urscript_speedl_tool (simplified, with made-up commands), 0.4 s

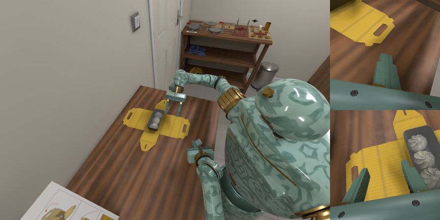R 35 637 565, -24 68 -70, -95 -1 31, 57. L 139 662 387, -9 50 86, 99 0 10, 0. Base. Camera 712, -1 73 68, 100 1 0

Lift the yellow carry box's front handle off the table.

right: speedl(in_tool([-0.056, -0.196, -0.003, 0.02, 0.07, -0.01]), a=5)
right: rq_move(208)
left: speedl(in_tool([0.000, 0.000, 0.000, 0.00, 0.00, 0.00]), a=5)
left: rq_move(255)
set_base([0.000, 0.000, 0.000])
